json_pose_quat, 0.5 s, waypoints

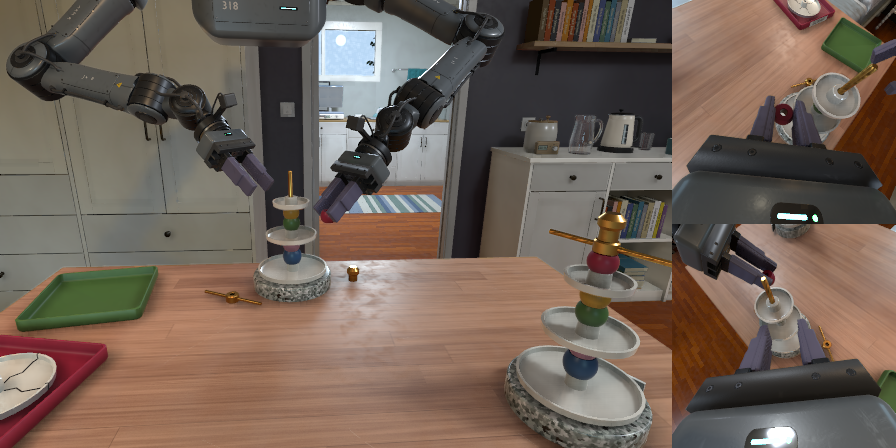R 399 -37 1025, 52 56 -64, 74 -68 0, 38. L 479 84 991, 36 -68 -64, -88 -47 0, 27. Base. Camera 1161 -49 1186, -93 20 -30, 21 98 1
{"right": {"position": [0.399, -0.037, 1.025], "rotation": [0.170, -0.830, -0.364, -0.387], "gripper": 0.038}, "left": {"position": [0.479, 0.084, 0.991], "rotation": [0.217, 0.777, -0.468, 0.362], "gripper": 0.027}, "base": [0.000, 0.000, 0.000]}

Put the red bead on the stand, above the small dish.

{"right": {"position": [0.452, -0.084, 0.916], "rotation": [0.169, -0.831, -0.363, -0.387]}, "left": {"position": [0.439, 0.031, 1.090], "rotation": [0.219, 0.776, -0.468, 0.361], "gripper": 0.012}}
